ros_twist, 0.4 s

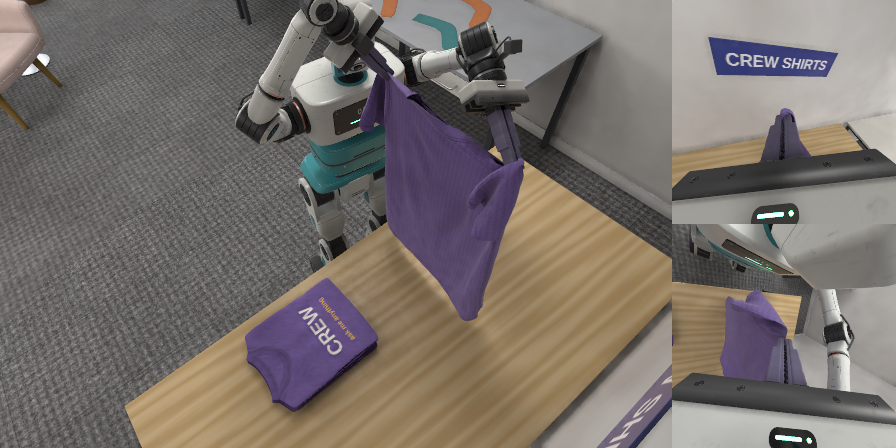R 308 -25 1472, 1 58 -82, -14 81 57, 2. L 684 28 1470, 86 -24 -45, -10 -94 33, 3. Base. Camera 1046 -483 2097, -54 20 -82, 46 88 -8

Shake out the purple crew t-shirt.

right_twist: {linear: {x: -0.017, y: 0.052, z: -0.001}, angular: {x: 0.01, y: 0.02, z: 0.17}}
right_gripper: {position: 0.000}
left_twist: {linear: {x: -0.031, y: 0.117, z: 0.001}, angular: {x: 0.01, y: 0.00, z: 0.19}}
left_gripper: {position: 0.001}
cmd_vel: {linear: {x: 0.022, y: -0.002}, angular: {z: -0.180}}
